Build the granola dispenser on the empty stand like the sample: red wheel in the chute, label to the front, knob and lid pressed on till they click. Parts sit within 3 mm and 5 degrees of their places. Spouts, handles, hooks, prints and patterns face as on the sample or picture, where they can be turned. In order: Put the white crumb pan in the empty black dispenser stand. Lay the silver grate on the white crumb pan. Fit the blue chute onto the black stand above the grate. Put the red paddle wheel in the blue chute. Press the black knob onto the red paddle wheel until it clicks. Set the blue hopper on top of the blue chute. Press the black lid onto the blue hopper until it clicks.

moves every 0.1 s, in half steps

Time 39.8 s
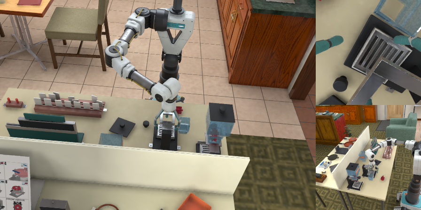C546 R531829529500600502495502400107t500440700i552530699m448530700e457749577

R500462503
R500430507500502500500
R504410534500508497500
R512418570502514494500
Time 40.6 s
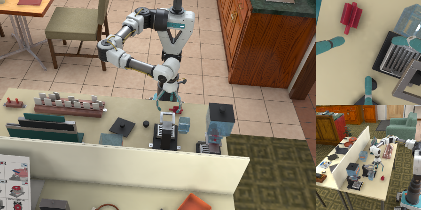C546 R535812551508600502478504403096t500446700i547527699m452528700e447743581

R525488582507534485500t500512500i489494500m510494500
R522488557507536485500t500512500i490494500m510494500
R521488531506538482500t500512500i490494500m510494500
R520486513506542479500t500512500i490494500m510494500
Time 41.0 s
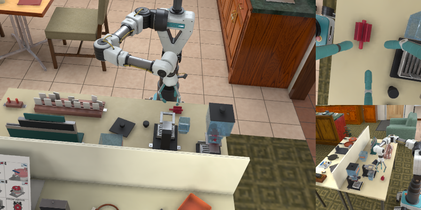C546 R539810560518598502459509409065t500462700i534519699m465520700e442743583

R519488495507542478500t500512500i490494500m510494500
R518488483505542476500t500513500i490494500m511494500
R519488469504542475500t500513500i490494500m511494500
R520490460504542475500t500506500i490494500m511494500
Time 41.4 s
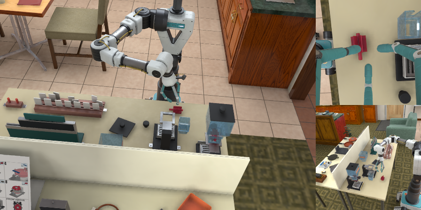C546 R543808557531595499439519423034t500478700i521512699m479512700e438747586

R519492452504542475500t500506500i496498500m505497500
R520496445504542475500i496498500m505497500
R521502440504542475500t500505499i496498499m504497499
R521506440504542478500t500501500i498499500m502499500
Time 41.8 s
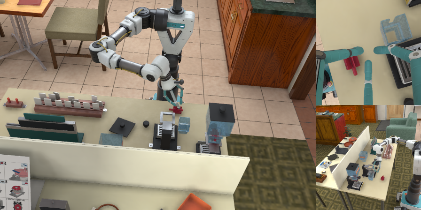C546 R547808547543590493426531440021t500483699i515509699m485508699e435751588

R521514440505536481500
R519518446503526487500
R515516464500516493500
hold
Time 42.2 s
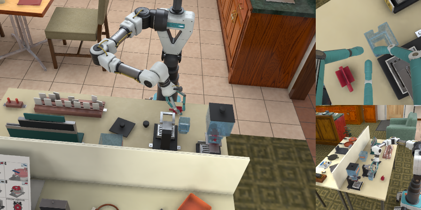C546 R550810538549587487421538452022t500483700i515509699m485509700e436755588

R505500496
hold
hold
R511516499498498499500
R519532495
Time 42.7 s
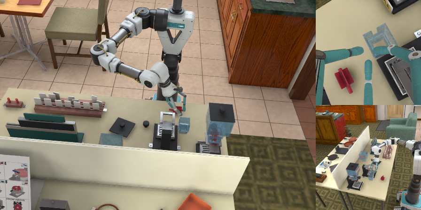C546 R550811538549586487420538452022t500483700i515509699m485509700e437756588

R528546493
R528546493e519520492
R526540495
R522534497
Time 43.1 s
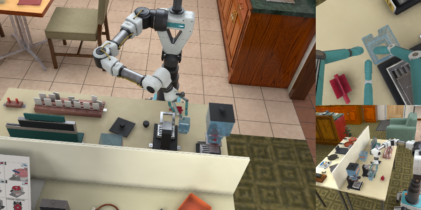C546 R555818536549586487421538452022t500483700i515509699m485509700e440759586

R514522498
hold
R504500501
Rt500503500i498499500m502499500
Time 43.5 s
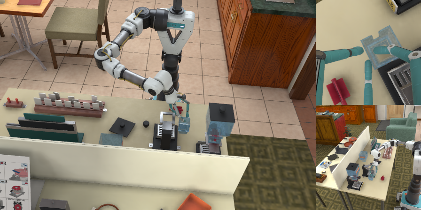C546 R556822536549586487421538452022t500483700i515509699m485509700e442761586

Rt500506500i496498500m504497500
Ri496498500m504497500
Rt500506500i496497500m504497500
Rt500506500i496497500m505498500
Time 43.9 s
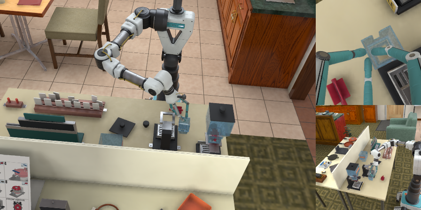C546 R556822536549586487421538452009t500490700i510506699m490505700e442761586

Rt500506500i496497500m505498500
Rt500506500i496498500m505498500
Rt500501500i499500500m505497500
Rt500503499i498499499m502499499
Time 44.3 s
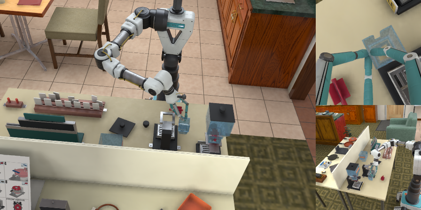C546 R556822536549586487421538452003t500494700i509506700m494503700e442761586

Rt500509496i489493495m509495495
Rt500516493i481488491m517490491
Rt500519492i477486489m522487489
hold
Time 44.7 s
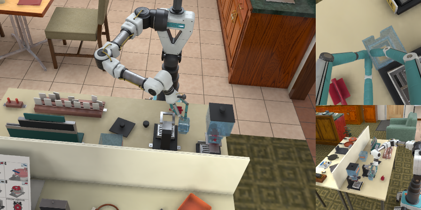C546 R556822536549586487421538452000t500497699i507505699m495503699e442761586

Ri478486489
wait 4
R504476501500504500500
R510452497500508500500
R522426491500520500500
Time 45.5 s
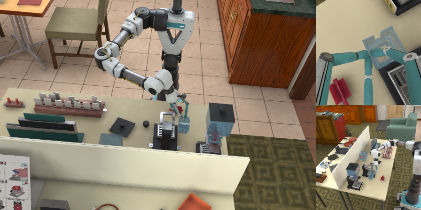C546 R557819535549586486420538453000t500497699i507505699m495503699e442759586

R534414486500534500500
R541410483500544503500
R541412483500548503500
R533418487499548502500
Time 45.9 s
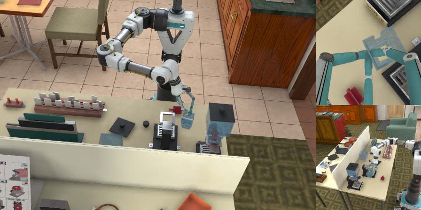C546 R562805532544586476412537472000t500497699i507505699m495503699e447749581

R523426490499550502500
R512432494499550502500
R507436498500550500500
R503438500500550500500
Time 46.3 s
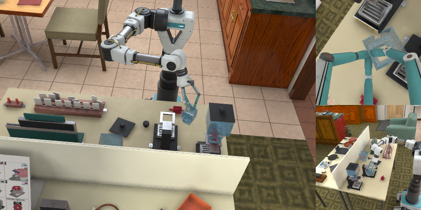C546 R564793529535587464407537498000t500497699i507505699m495503699e453739578

R499442502500550500500
R496444502499550502500e529440495
R495448504497550500500
R490452500497550500500
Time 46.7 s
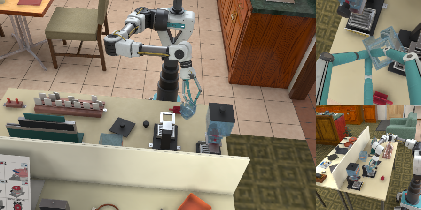C546 R562784529524586456410537524000t500497699i507505699m495503699e458729577

R487456500500550500500
R480462497500550500500
R474468495500550500500
R460478492497550500500
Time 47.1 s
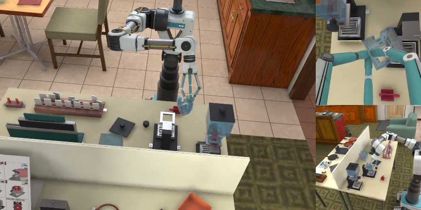C546 R558778528510586450421538549000t500497699i507505699m495503699e463722577

R451490488497550500500
R438506485497550500500
R429518481497548500500
R433528479499542502500
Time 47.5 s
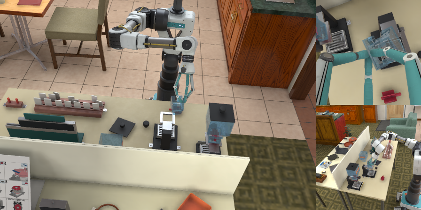C546 R547778525496586448439539569000t500497699i507505699m495503699e463720577

R445532480499532502500
R468526486
hold
R498502499500502500500
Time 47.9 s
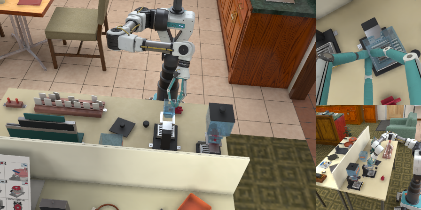C546 R539782522488585449449539577000t500497699i507505699m495503699e461722577

R503498502
hold
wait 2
R501512498502500501500
R500526493504500501500
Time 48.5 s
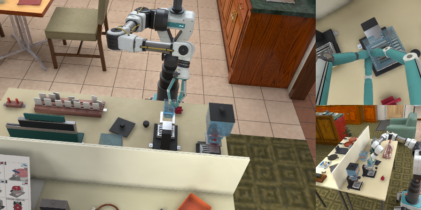C546 R539783522488585449449539577000t500497699i507505699m495503699e461722577

R500540493
R501544496
R502540501
R503536502
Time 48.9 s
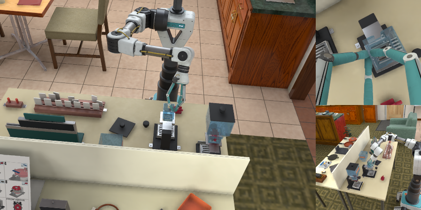C546 R539790521488586451449537578000t500497699i507505699m495503699e461726576

R502528501
R503522502
Rt500514494i482488491m518489491
Rt500512495i485489493m514491493
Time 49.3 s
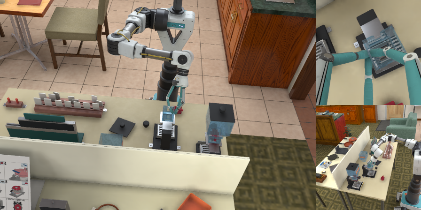C546 R539794521488586451449537578000t500497699i507505699m495503699e461729576

R502500501
hold
hold
hold
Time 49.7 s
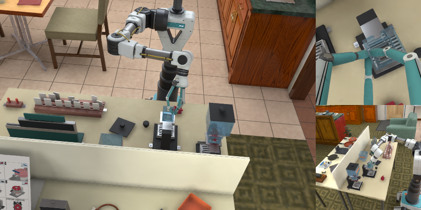C546 R539795521488586451449537578000t500496699i508505700m495503699e461729576

Rt500509496i488492495m511493495
Rt500503499i496497499m504498499
Rt500499500i501500500m499500500
Rt500499500i501501500m499501500
Rt500498500i501501500m499501500
Rt500498500i501501500m498501500
Rt500493500i505502500m495503500
Rt500492500
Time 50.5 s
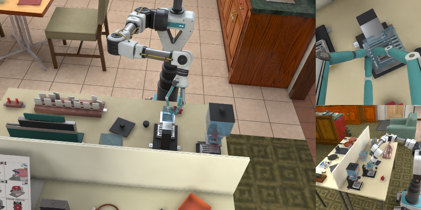C546 R539795521488586451449537578011t500490699i512508700m490506699e461729576

Ri503501500
Ri499499499
Rm499501500
Ri499499500
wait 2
R507470518
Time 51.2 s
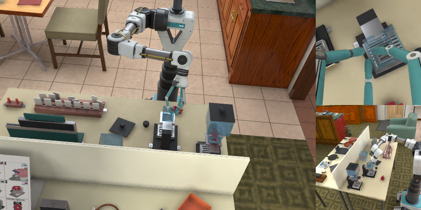C546 R539795521488586451449537578016t500485699i513507700m488507699e461729576

R511448539
R518456569500492503500
R523490595501484506500t500499500i501500500m499500500
R522534605501476508500e500502500
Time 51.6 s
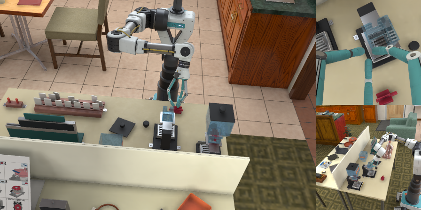C546 R541789530489586450446536576016t500485699i513507700m487507699e461725577

R523562608501474508500
R521578607503472510500
R520584606503472510500
R518586605503472510500
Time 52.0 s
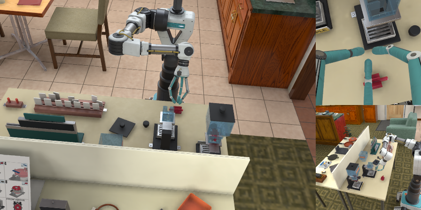C546 R545803550493586449431532565018t500485699i514507700m487507699e463728576

R518584605503472510500
R520582606503470510500
R519576603503470510500
R517568586503474510500
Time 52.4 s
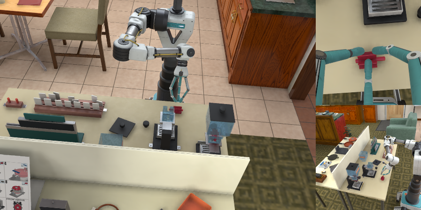C546 R548816567497586449419528552018t500485699i514507700m487507699e468735573

R514558564502480507500
R509538534502488504500
R505518516
hold
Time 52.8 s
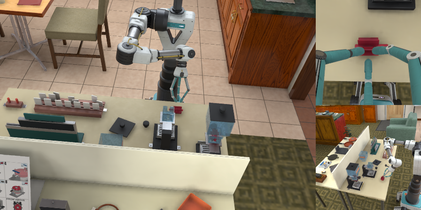C546 R549823573498586450415525546018t500485699i514507700m487507699e473740572

hold
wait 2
R501520488
R501538476502498501500e488514503
R500550470
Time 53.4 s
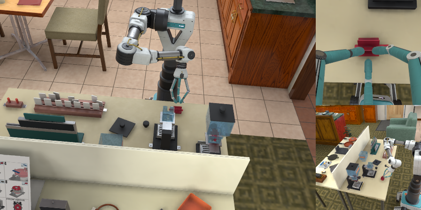C546 R549826571498587450415525546018t500485699i514507700m487507699e472741572

R501544473
R502530484
hold
hold
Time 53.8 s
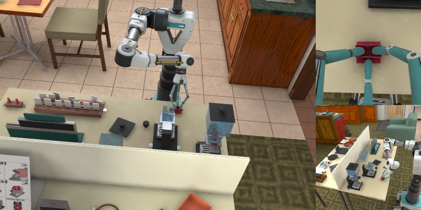C546 R549831568498587451415524546018t500485699i514507700m487507699e471744572

Rt500502500i497499500m502499500
Rt500504500i495498500m504498500
Rt500504500i495498500
Rt500504500i495497500m504498500
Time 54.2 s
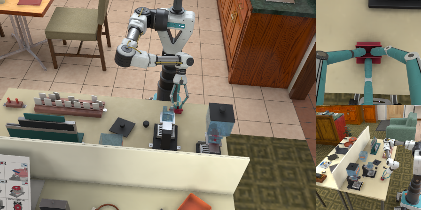C546 R549832568499587451415525546010t500488699i509506700m490506699e471744572

Rt500504500i495497500m504498500
Rt500504500i495497500m504498500
Rt500504500i499500500m501500500
Rt500505500m500500499
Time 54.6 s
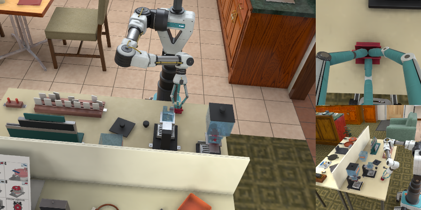C546 R549832568499587451415525546004t500492700i506503700m492505700e471744572

Rt500505500
Rt500502499i494497498m505497498
Rt500507497i488493495m512493496
Rt500511495i482489492m518489493
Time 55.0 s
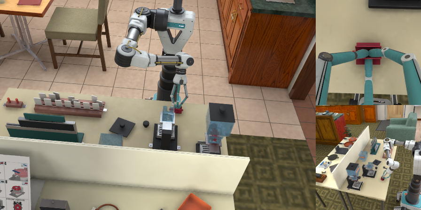C546 R549832568499587451415525546002t500494700i505503700m492506699e471744572

Rt500511495i484491492m516490493
Rt500508496i487493494m512492495
hold
Rt500508497
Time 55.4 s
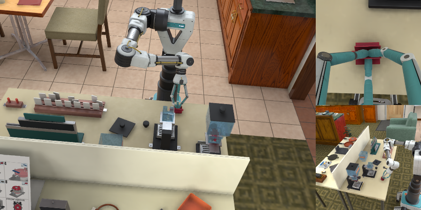C546 R549832568499587451415525546000t500494699i504502699m493504699e471744572

Rm513493495
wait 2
R498476499500504500500
R494454495502508497500
R482430484508518493500
